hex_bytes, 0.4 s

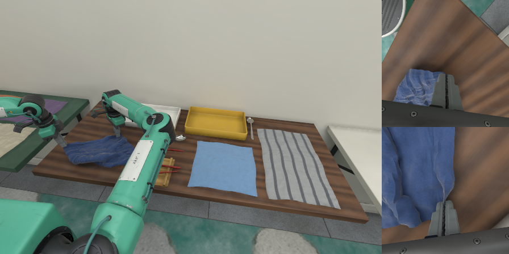R -356 679 781, -7 100 -6, -66 0 75, 2. L -545 624 644, 16 98 6, -34 0 94, 2. Base. Camera 698, 2 62 78, 100 -4 0

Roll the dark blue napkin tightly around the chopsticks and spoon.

8207CC5917528488F5F597F08176FF750855681FFC800800800
